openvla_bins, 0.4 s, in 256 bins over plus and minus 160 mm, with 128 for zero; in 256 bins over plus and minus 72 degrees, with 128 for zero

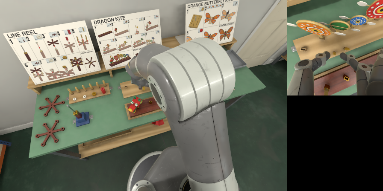R -1 -77 844, 10 16 98, 99 6 -11, 27, tips 0 -27 176, 30 125 157, 0 24 178, -30 115 165. Base. Head 40 59. Camera 783, 0 -51 -86

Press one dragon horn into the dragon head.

129 136 142 128 128 128 24 128 134 126 128 126 129 128 118 125 128 130 127 128 128 128 128 128
